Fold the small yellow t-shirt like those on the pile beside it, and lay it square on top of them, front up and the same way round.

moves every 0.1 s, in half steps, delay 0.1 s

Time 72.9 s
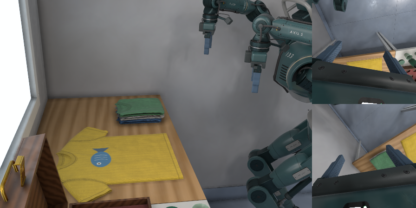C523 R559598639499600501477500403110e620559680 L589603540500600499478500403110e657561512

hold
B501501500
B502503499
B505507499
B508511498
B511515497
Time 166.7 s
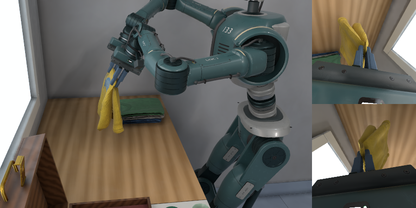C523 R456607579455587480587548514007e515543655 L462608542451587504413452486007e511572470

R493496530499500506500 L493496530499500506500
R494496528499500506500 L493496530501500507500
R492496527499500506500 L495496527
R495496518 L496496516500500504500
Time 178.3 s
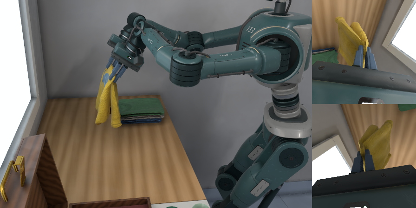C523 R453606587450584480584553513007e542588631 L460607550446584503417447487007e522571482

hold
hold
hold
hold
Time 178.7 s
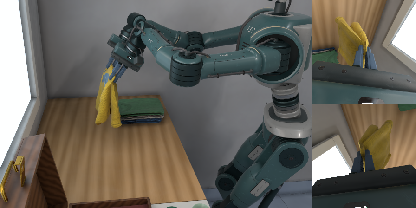C523 R453606587450584480584553513007e542588631 L460607550446584503417447487007e522571482

hold
R495500518499500502500 L495502518
R489502537 L491502538
R485504549 L487504550
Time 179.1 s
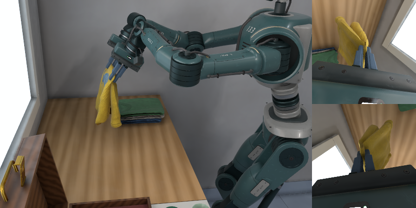C523 R453606588450584480584553513007e543588632 L460607551446584503417447487007e521571483

R486502547 L487502548
R487500545501500503500 L487502545
R488502546 L488502546501500503500
R487504548 L488502546
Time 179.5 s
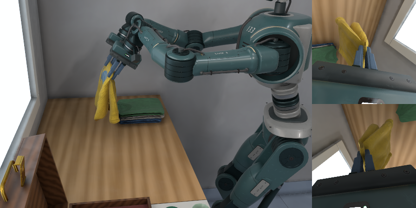C523 R450606598449584479583554513007e543587636 L457608561446584503416447487007e518571493

R486502547 L488504546
R486500547499500502500 L487502545
R487502545 L487502548
R487504545 L487502548
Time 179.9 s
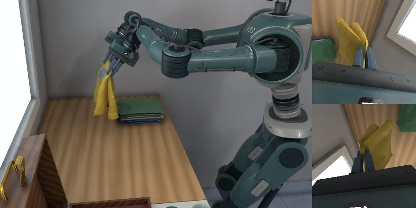C523 R448607608449583479583554513007e543586640 L454608571445584503417446487007e516571502

R487502545501500503500 L488504546
R489504542 L489506542
R491508538 L491508538501500503500
R489510537499500502500 L491508536
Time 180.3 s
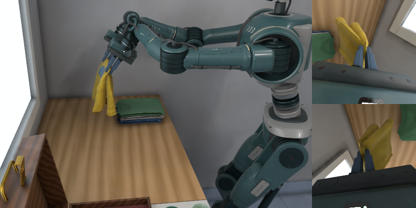C523 R445608617448583479582555514007e544585643 L451609580445583503417446487007e515571513

R490508535 L491508536501500503500
R491508536501500503500 L493510537
R491510536500500504500 L493510537498500504500
R491510536 L491510536
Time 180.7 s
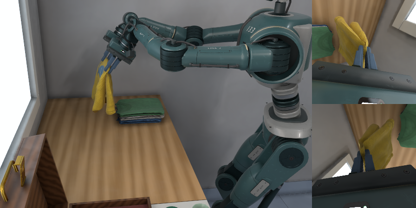C523 R443610625447582479582556514007e544584645 L450611588444583503418445487007e515572521

R491510536 L491508536501500503500
R490508535501500503500 L492510535501500503500
R491510534 L492510535
R495514525 L497516526
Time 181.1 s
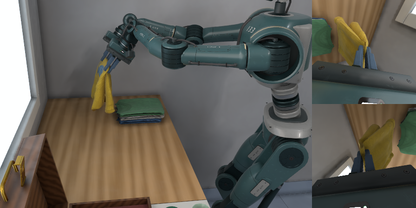C523 R441612632446581479581557514007e544583647 L448613595442582503419443487007e516573530

R500520513499500502500 L501520514501500503500e502506513
R502526505 L502524505e500504504
R502526505500500504500 L502524505
R501526507 L503526506499500502500
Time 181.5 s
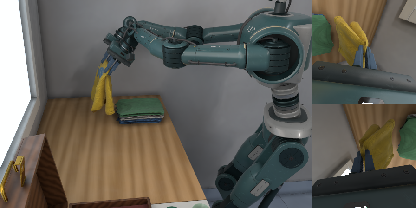C523 R441616636445581478580558514007e545585648 L447617599441581503420442487007e517574534

R504526509 L505526507
R513516505499500502500 L514518508501500503500
R525510505 L523510504501500503500
R529506505499500502500e525542525 L529504502500500504500
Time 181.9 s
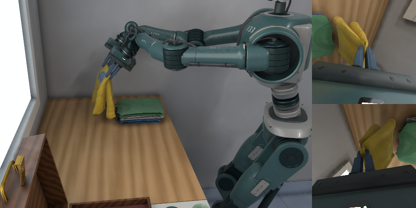C523 R442621637444580478579559514007e547590651 L449622601441580503420441487007e518576534

R529506505499500502500 L529504505
R529506505498500504500 L528506504499500502500
R530506507 L529506505499500502500
R528506506501500503500 L530506503
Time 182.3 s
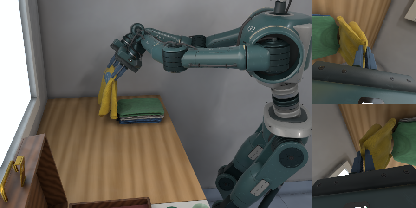C523 R448622638442579478578561513007e552598656 L455623601439579502421440487007e517577532

R526504503501500503500 L529504502499500502500
R517504502 L517504502
hold
L502500501
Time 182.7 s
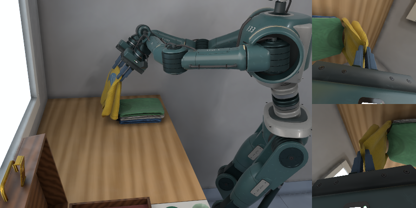C523 R453623639441578478577562513007e557602660 L460624602438578502422439488007e517578531

R500500500
hold
hold
hold
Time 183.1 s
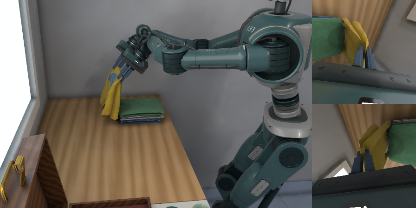C523 R453623639441578478577562513007e557602661 L460624602438579502422439488007e517578531

hold
hold
hold
hold
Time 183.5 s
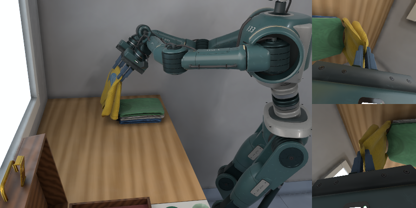C523 R453623639441578478578562513007e557602661 L460624602438579502422439488007e517578531

hold
hold
hold
hold
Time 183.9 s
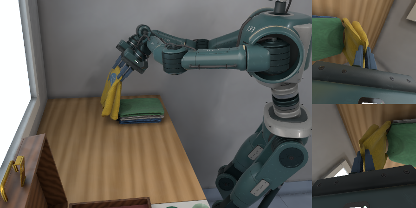C523 R453623639441578478578562513007e557602661 L460624602438579502422439488007e517578531

hold
hold
hold
R513504500499500502500 L509504500501500503500
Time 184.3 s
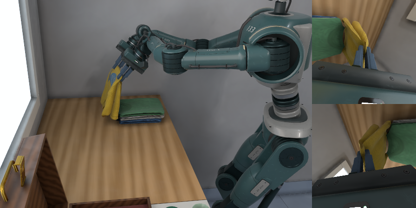C523 R453623639441578478577562513007e557602661 L460624602438579502422439488007e517578531

R527508501 L521508500500500504500
R535512503498500504500 L528510499500500504500
R533510502 L528508499500500504500
R531510501498500504500 L527510501500500504500
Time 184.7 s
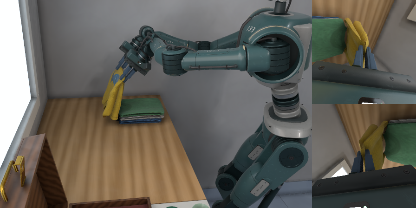C523 R458624640440577478577563513007e561606663 L464625602437577502423437488007e517579530

R531510501 L527510501
R535516503498500504500 L530516503500500504500
R535522503500500504500 L532520504
R534524505500500504500 L536524506500500504500
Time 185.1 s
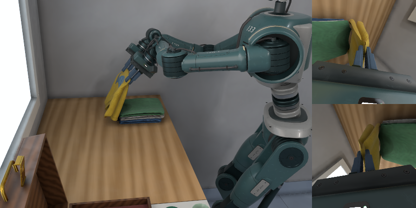C523 R465627640439576477575565512007e568611667 L469628603434575502425435488007e517581528

R534524505500500504500 L537524504500500504500e502508505
R531524506499500506500 L534524505500500504500
R529524505 L528524504499500506500
R527524505498500504500 L528526504
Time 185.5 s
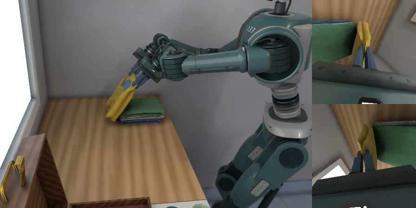C523 R472632641436573477573567512007e576617671 L477633604432573502427433488007e518584529

R528524504499500506500 L528524504498500504500
R528526504 L528522504500500504500
R527524505500500504500 L528524504500500504500
R524522506498500504500 L525524505500498504500
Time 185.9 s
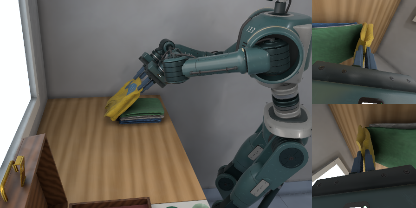C523 R478637642434571477571570511007e584621673 L482638605429571501429430488007e519587531

R523526504497500505500 L522524505499498506500
R520524504499500506500 L520526504499500506500
R520524504 L520524504
R520522504500500504500 L523522504500500504500
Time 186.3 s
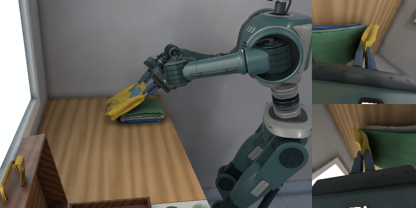C523 R483643643431568476568572511007e591623675 L487643606427568501432427489007e520591533

R522524505500500504500 L523522504
R514514503 L512514502498500504500
R504506500499500502500 L504506502499500502500
hold
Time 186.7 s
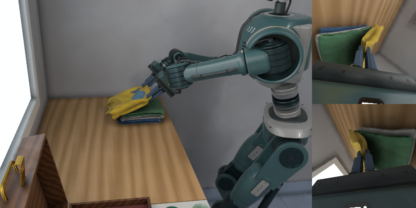C523 R487647644429567476566574511007e597625676 L491647606425566500434426489007e522593535

L500500500
hold
hold
hold
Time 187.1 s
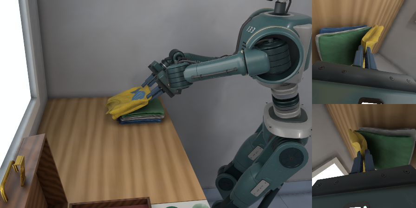C523 R487647643429566476566574510007e597625676 L491648607425566500434425489007e522594535

R512512502501500503500 L511512501501500503500
R522524505499500506500 L521524503499500506500
R529530509500500509500 L529530505498500508500
R527528508500500509500 L527528505498500508500
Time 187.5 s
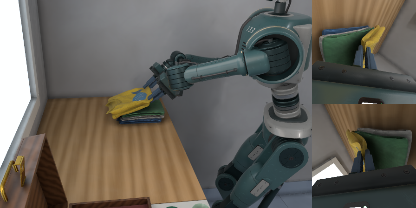C523 R489649644428565476565575510007e600626676 L493650607424565500436424489007e523595536

R524526506501500507500 L525528505499500506500
R522522505499500506500 L522524505499500506500
R522520505498502508500 L520522504499500506500e511510517
R520520504498502508500 L520518504499500506500
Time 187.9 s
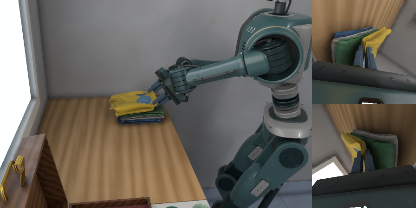C523 R494655645425561475561579510007e608627677 L499656608421561499439421490007e526600539

R519516503499500506500 L519514503499500506500
R516512504500500504500 L519512503499500506500
R516510504500500504500 L517510502
R516508504500500504500 L515508501500500504500
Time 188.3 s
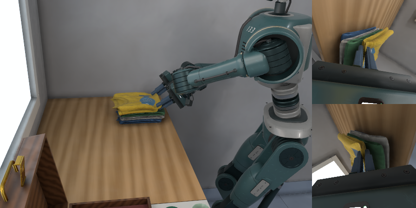C523 R498658646422557475557582509007e614628677 L503659609418557499443418491007e528602543

R511504501 L511506501
L504502500
hold
R500502500
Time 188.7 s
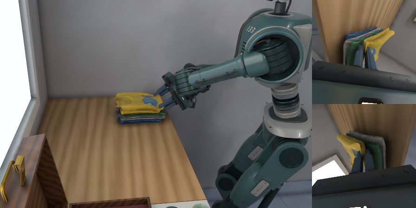C523 R500659646421556475555583509007e617628677 L505660609417555499445417491007e529603544

R500502500500500500515 L500500500500500500515
R500500500 L500498500
R502496501499500502500 L502496501500498500500
hold
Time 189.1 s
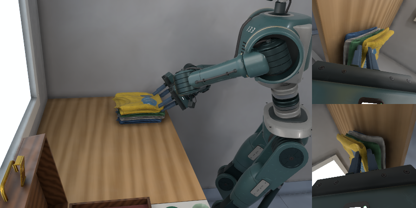C523 R500659646421556475555583509021e617628677 L505660609417555499445417491017e529603544

hold
R506498501 L506500501
R515498501499500497504 L515496501499500497504
R521496503 L521494503
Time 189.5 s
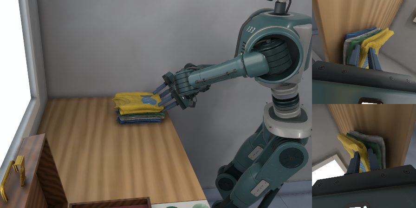C523 R501659647420555475555583509022e618628677 L505660609417555498445417491022e529603544

R523496504501500498506 L523494504501500498500
R525492505502500496500 L525492505502500496500
R528486504501500494500 L528488504501500494504
R529484505501500494500e518476521 L529484505499500493500
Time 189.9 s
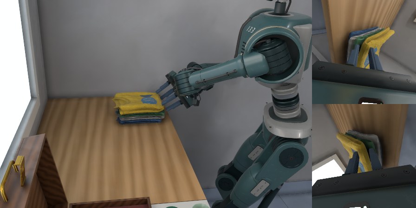C523 R506658647422557475557582509028e622626679 L510659610418557499443418490026e530603545

R531484506502498492507e517474523 L531482506501500494505
R525478505501498489500e507478520 L526476503502500492500
R516468500500500487505e493482517 L516468500502500488505
R511462497501500485500 L508462498501500485500
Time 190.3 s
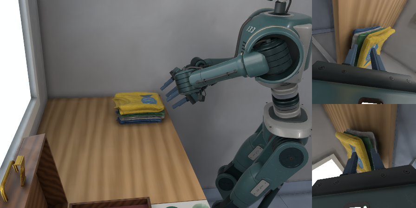C523 R512654648425562475561578510035e625621683 L516655611421562499439422490035e530603546

R510462499504500484505 L508462498502500483505
R510462499504500484500 L509462496502500483500
R510462499502500483500 L508462498501500485500e485480490
R507474499 L505474498501500489500
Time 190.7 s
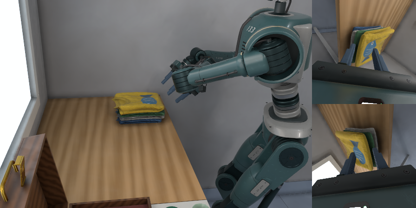C523 R514646648432570477570571511045e621618686 L518647611429571500430430488045e527600543

R503490499500498496500 L503488499
hold
R500500500
R500500500500500500511 L500500500500500500511
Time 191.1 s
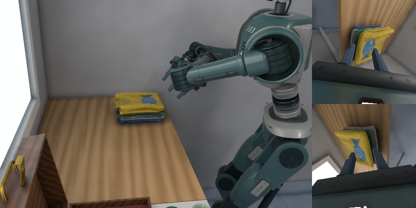C523 R515642648436574477573567512045e619616688 L519643610433574501426433488045e526598542

R502488492501500498500 L502490492501500498500
R504474480501500494517 L504474480500500496518
R505462471502500492500 L504464472501502494500
R506460469502500492513 L504460468501502494513e481476472
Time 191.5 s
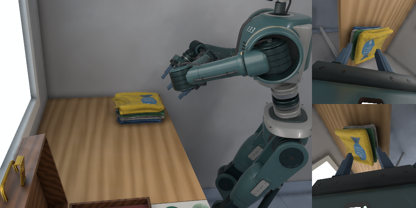C523 R515640646438575477574566512065e617616688 L520641609434575501425435487065e525597541

R505460471502500492500 L506460469502500492500e479462475
R506460472502500492512 L506462469500500491513e479452480
R507462470500500491500 L505464471499500493500e478450477
R506462472500500491513 L505462471499500493513e479448475
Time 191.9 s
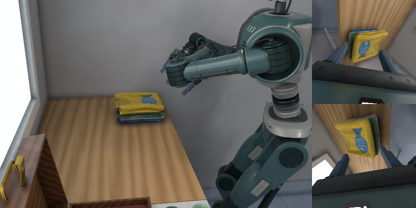C523 R517631640442579478578561513087e608616687 L521632602438579503422439487087e521590535

R506460469502500492500 L506462472500500491500e482446474
R505460471502500492513 L506462472500500491512e485448473
R505460471502500492500 L506462469499500493500e488446473
R506462472502500492500 L506462469501500494500e490446469
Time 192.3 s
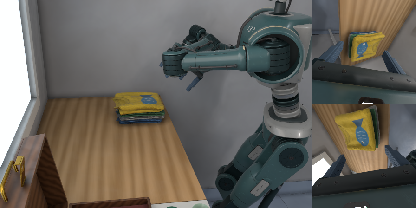C523 R518623634447582479582556513108e598616685 L522624596443582503418444487108e517579530

R504472480 L504474480500500496500e494460481
R503488490 L500488491499500497500
hold
hold
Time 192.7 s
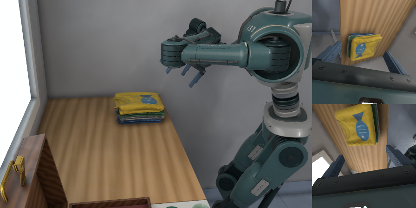C523 R519617629450584480584553514110e591614683 L523618592446584504417447487110e516571526

hold
hold
hold
hold
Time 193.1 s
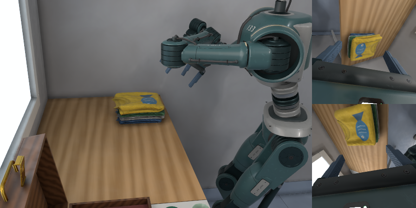C523 R519617629450584480584553514110e591614683 L523618592446584504416447487110e516571526

hold
hold
hold
hold
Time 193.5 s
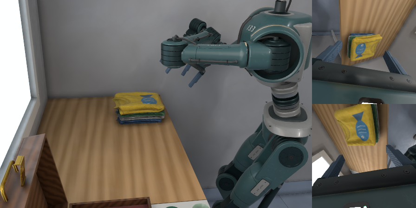C523 R519617629450584480584553514110e591614683 L523618592446584504416447487110e516571526

hold
hold
hold
hold
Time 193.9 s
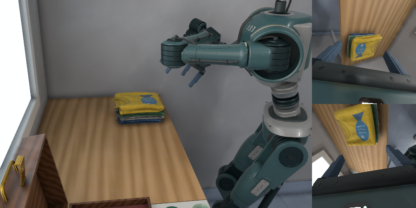C523 R519617629450584480584553514110e591614683 L523618592446584504416447487110e516571526

hold
hold
hold
hold
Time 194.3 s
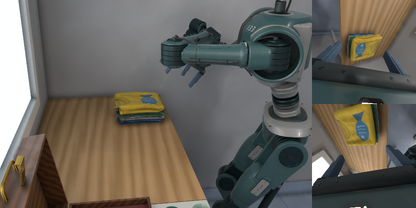C523 R519617629450584480584553514110e591614683 L523618592446584504416447487110e516571526

done
